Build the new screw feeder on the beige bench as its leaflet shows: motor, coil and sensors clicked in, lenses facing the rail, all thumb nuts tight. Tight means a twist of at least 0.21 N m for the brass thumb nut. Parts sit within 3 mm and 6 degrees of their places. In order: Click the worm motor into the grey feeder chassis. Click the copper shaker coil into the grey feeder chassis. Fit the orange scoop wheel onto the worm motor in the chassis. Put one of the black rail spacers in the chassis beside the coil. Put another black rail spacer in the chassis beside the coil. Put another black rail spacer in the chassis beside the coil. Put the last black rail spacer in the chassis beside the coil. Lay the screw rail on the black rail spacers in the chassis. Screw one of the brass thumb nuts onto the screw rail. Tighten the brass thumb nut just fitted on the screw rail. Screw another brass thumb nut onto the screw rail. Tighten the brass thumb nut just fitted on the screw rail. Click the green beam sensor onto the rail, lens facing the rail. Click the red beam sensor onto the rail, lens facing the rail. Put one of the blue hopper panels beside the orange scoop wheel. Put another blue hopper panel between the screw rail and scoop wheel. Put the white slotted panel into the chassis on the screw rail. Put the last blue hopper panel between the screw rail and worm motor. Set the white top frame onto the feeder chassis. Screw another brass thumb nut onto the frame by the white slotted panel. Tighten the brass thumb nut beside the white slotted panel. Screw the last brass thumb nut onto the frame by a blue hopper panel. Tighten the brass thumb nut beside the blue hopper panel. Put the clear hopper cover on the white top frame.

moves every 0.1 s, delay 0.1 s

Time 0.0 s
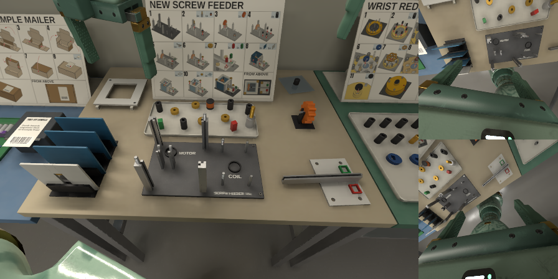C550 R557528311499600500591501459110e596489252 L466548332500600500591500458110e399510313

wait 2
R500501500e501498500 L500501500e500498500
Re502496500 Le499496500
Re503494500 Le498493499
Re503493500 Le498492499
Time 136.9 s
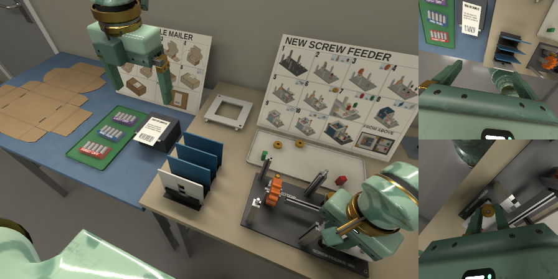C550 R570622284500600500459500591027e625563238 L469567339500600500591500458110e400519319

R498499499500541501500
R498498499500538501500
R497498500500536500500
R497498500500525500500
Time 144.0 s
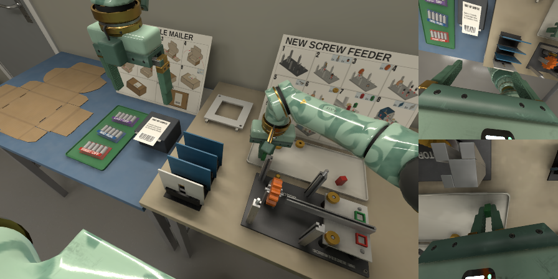C550 R546629345500600500402500521013e578559282 L469568339500600500591500458110e400519319

R502448497500497500500
R508442491499482500500
R514445484499466500500
R521456477499456500500e533470488
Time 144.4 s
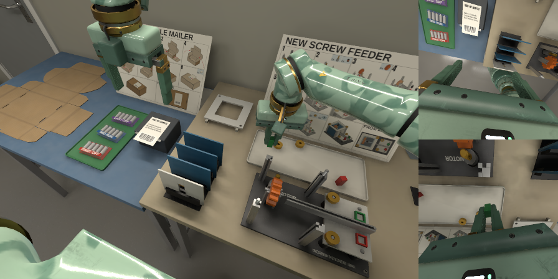C550 R548609344500600501401500511013e585546282 L469568339500600500591500458110e400519319

R525468473499453500500
R526479471498452500500
R526487471499452500500
R526493470499451500500
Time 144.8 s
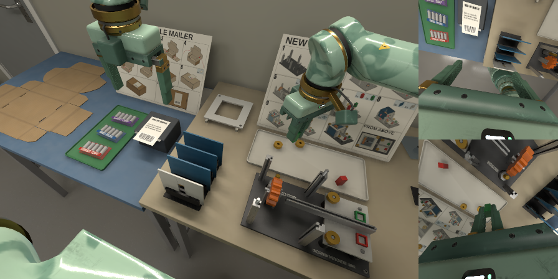C550 R558594332500600501419501441013e602533272 L469567339500600500591500458110e400519319

R527496470499452500500
R527497471499452500500
R526498471499452500500
R525498471499452499500
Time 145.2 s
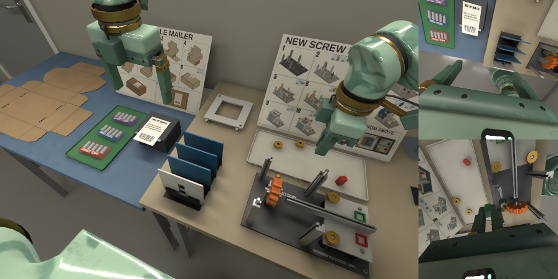C550 R569592320500600502475501403013e614529261 L469567339500600500591500458110e400519319

R526499471499452499500
R527501470499452500500
R529505469499451500500
R529513468499452500500
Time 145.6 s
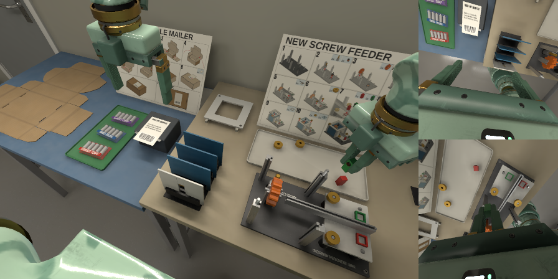C550 R579592308500600501542501409013e623526248 L469567339500600500591500458110e400519319

R528523469499453500500
R523537474499461499500
R517546481499470499500
R509542489500483500500
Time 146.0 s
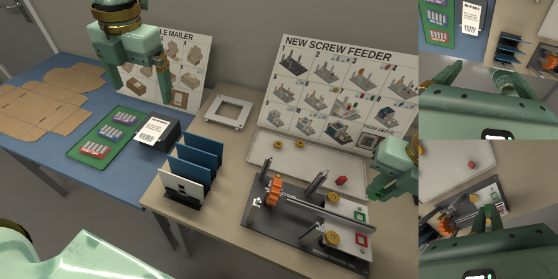C550 R590604297500600500587500450013e628531238 L469567339500600500591500458110e400519319

R503531495
R500517498
hold
hold
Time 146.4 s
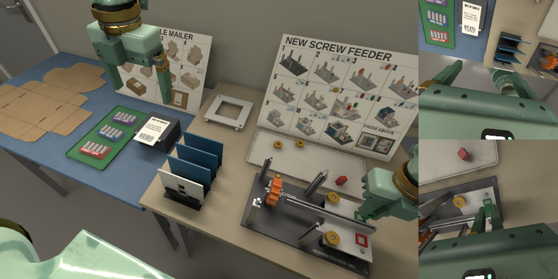C550 R591616294500600500591500459013e629535238 L469567339500600500591500458110e400519319

hold
hold
R501501500
R501503500
R500506500
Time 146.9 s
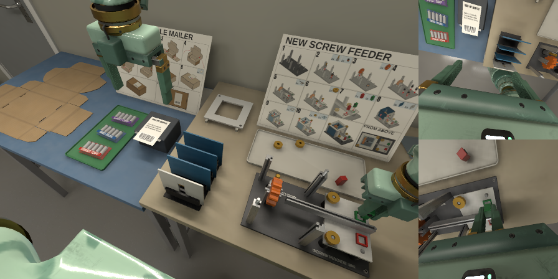C550 R592616295500600500591501459013e629536238 L469567339500600500591500458110e400519319

R500508500
R500506500
hold
R500502499
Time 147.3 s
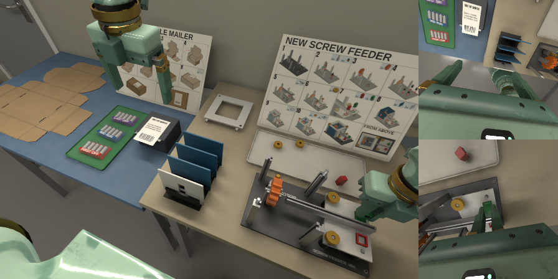C550 R592619295500600500591501459013e629537238 L469567339500600500591500458110e400519319

hold
hold
hold
R500502499
R500505500
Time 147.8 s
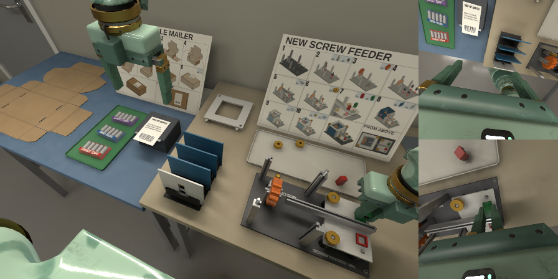C550 R592619295500600501591501459013e629537238 L469567339500600500591500458110e400519319

R500506500
R500509499
hold
R500508499499500500500
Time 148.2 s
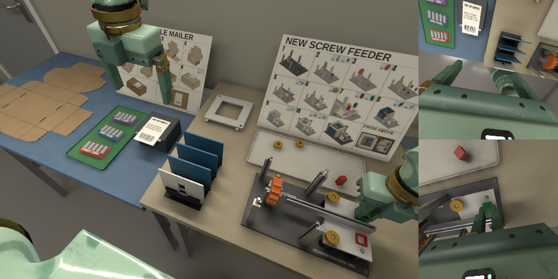C550 R592620295500600501591500459013e629538239 L469567339500600500591500458110e400519319

hold
hold
R501505499
R501501499
R500499499
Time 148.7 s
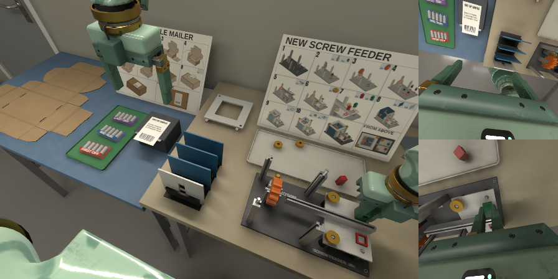C550 R592620295500600500591500459013e629537239 L469567339500600500591500458110e400519319

R500498499
hold
hold
R500499499
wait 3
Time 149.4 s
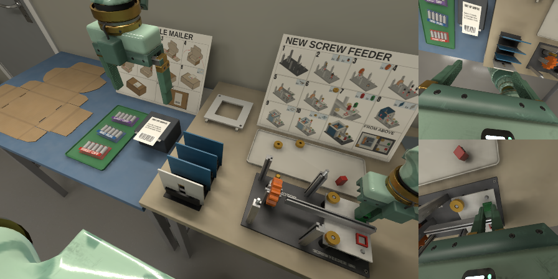C550 R591620295500600500591500459013e629537239 L469567339500600500591500458110e400519319

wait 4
R500499499500500500510
R500499499500500500509
hold
R500500500
R500497500
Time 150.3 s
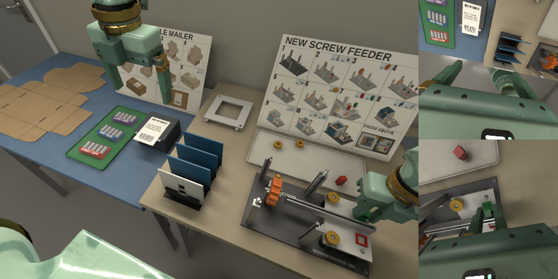C550 R591619295500600500591500459023e629537239 L469567339500600500591500458110e400519319

R500486500
R501473503500503500500
R502461510500514500500
R503457520500526499505
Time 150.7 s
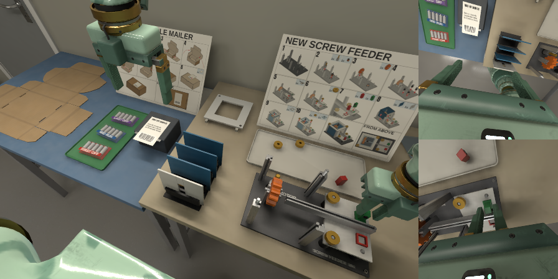C550 R592614295500600500591500458022e629535238 L469567339500600500591500458110e400519319

R505468533500537499500
R506485542500544500505
R507504545500546500500
R507519542500545500500
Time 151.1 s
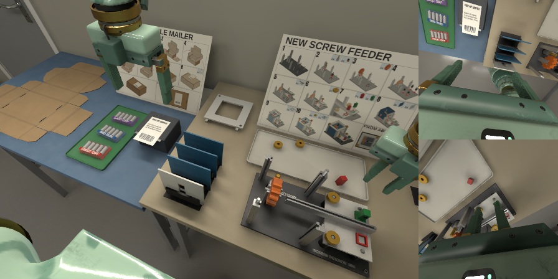C550 R594601310500600500553500415029e624531248 L469567339500600500591500458110e400519319

R505535532501540500500
R504544521501532500500
R502541511501518500500
R501531504
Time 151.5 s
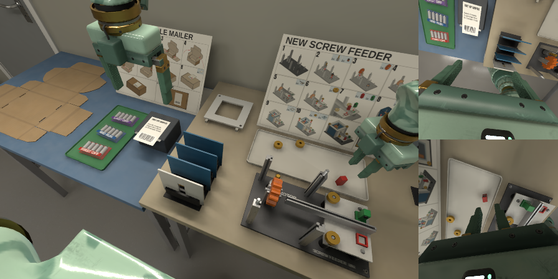C550 R596613321499600499507499400029e619540255 L469567339500600500591500458110e400519319

R500517500
hold
hold
hold
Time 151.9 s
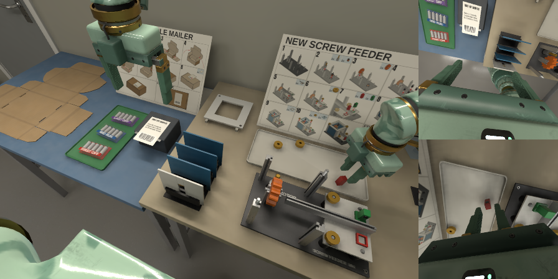C550 R597621323499600500501500400029e618545257 L469567339500600500591500458110e400519319

R500511500
R500521500500499499500
R499522500
R499516500
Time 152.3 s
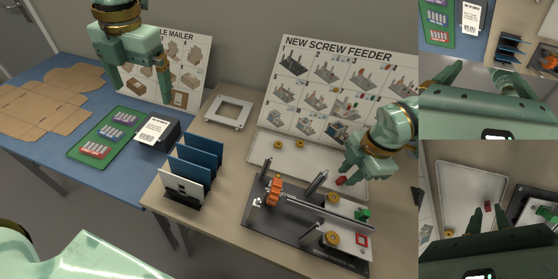C550 R597627323500600500502500400029e617548258 L469567339500600500591500458110e400519319

R500509500
hold
hold
R500499499501500500472
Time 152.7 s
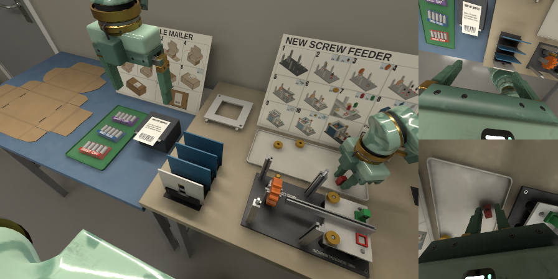C550 R597630323500600500502500400029e616550258 L469567339500600500591500458110e400519319

hold
hold
hold
hold
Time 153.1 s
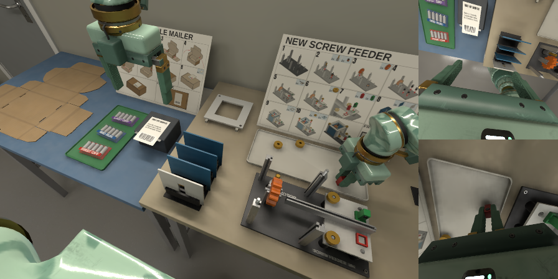C550 R597630323500600501502501400013e617550258 L469567339500600500591500458110e400519319

hold
R498490495500497500500
R497480489499493500500
R495469478499485500500
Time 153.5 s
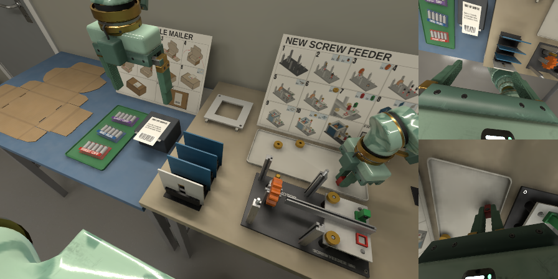C550 R596628321501600501505501400013e618547256 L469567339500600500591500458110e400519319

R492464466499476501500
R490460458500466501500
R489458454499460500500
R489457452498457500500
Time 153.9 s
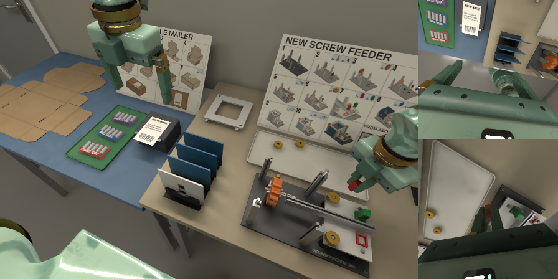C550 R593613308500600502543502410013e626535244 L469567339500600500591500458110e400519319

R488460452498457500500
R488472451498461500500
R489490454499468500500
R493517470499480500500
